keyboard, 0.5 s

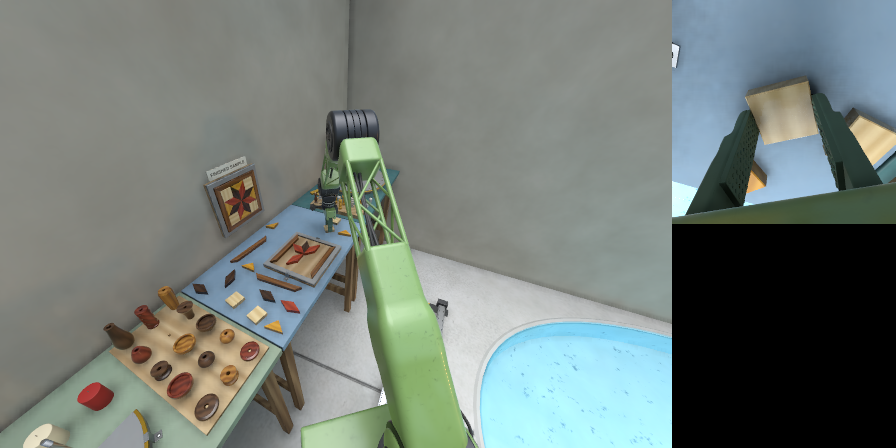R -37 708 954, -1 100 0, -26 0 97, 48. Base. Head -12 36. Camera 721, 0 58 81, 100 0 0

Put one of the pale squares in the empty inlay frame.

> a10 r36 s14 e3 x10
